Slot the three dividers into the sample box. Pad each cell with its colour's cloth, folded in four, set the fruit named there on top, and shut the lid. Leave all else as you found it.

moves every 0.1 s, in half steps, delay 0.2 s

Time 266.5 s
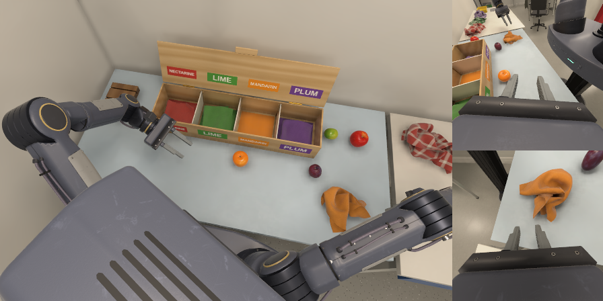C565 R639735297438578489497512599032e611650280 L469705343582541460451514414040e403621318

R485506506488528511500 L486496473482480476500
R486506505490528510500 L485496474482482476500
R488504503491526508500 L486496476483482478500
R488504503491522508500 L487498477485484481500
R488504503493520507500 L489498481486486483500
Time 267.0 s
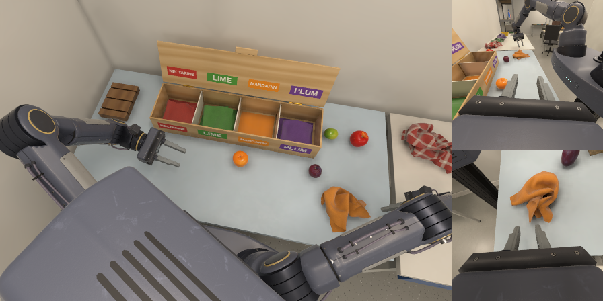C565 R636736299430571499521523595032e613654279 L466704336595515471470507405040e394627317

R491504504494518506500 L491498487490488485500
R492502503494514506500 L492498488492492488500e479520497
R494502502496510505500 L493498490493494490500
R497500499498506501500
L498500497499498498500
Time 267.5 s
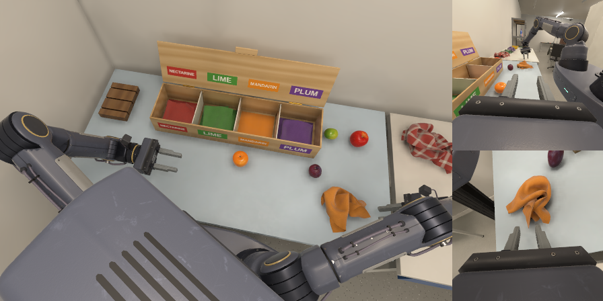C565 R634738300426567505533530589032e614656278 L464703333598501480480501402040e389632316

R499498498500500500500
hold
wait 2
R497500499500500500490
R493502500
R490504500
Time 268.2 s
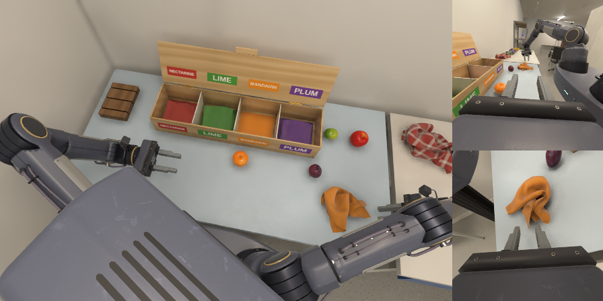C565 R634738300426567506534530589032e614656278 L463704333598500481481500402040e388632316

R490506500
R492506498
R489506498
R489506498
R490506500
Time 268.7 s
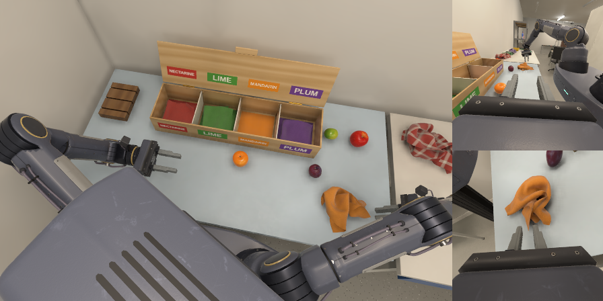C565 R632739300426567505534530589022e614655278 L463704333598500481481500402040e388632316

R490506500
R490506500
R490506500
R490506500
R490506500
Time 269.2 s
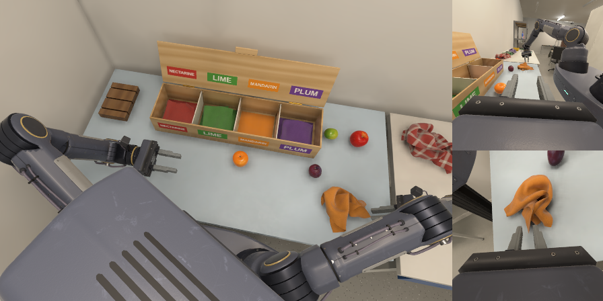C565 R629742300426567505534530589022e613654279 L463704333598500481481500402040e388632316

R490506500
R490506500
R490506500
R490506500
R490506500
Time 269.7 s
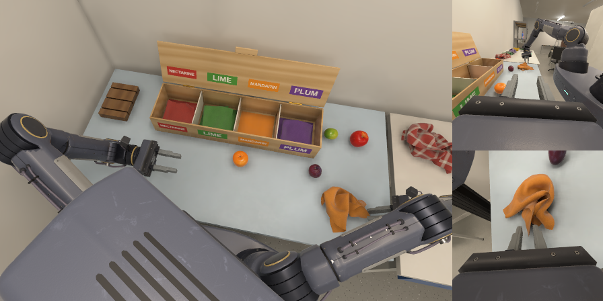C565 R627744301426567505534530589022e613654279 L463704333598500481481500402040e388632316

R490506500
R492504498
hold
hold
R499500498500500500478
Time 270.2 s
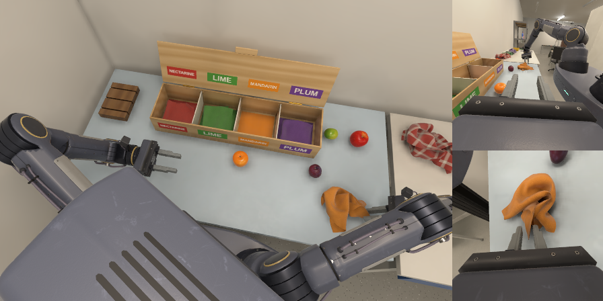C565 R625745301426567505534530589022e613654280 L463704333598500481481500402040e388632316

hold
hold
hold
hold
hold
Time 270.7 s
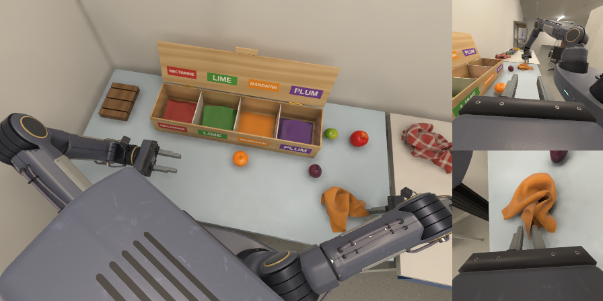C565 R625746301426567505534530589004e613654280 L463704333598500481481500402040e388632316

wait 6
R499496498501500497500
R497494499503498493500
R496490498503496493500
R497490499503496493500
R497490499503498493500
